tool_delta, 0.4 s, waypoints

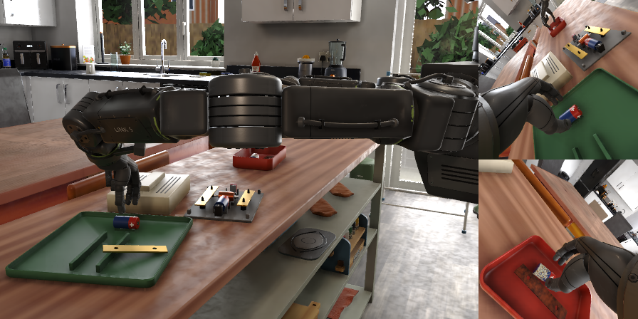R 50 288 1382, -1 100 0, -98 -1 19, 34, tips 13 16 105, 20 63 105, 5 63 105, -8 34 55, -18 33 50. L -211 290 836, 0 100 0, -13 0 -99, 36, tips 12 -15 104, 20 -63 105, 5 -64 105, -9 -34 56, -18 -33 50. Camera 346, 0 23 97, 100 -1 0

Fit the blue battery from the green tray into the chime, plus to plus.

R499500500t500500500i500500500m500500500r500500500l500500500 L500501534499499500501t500500500i500500500m500500500r500500500l500500500
